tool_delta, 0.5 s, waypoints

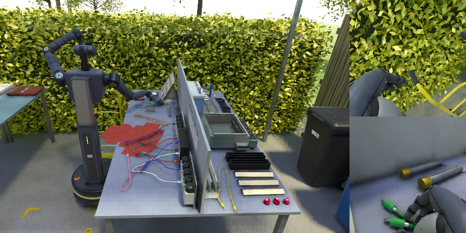R -108 1065 2439, 54 78 33, 67 -16 -73, 8, tips 16 31 124, 15 64 125, 6 44 74, -10 40 66, -22 39 59. L -912 492 2391, 0 100 0, 6 0 -100, 96, tips 15 12 123, 21 -106 124, 4 -106 125, -13 -107 122, -28 -104 102. Base. Camera 1081, 2 45 89, 100 -4 0

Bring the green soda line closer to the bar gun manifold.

R500499506512500509505t497496501i500501500m500500500r500500500l501500500 L500499500 B500500500
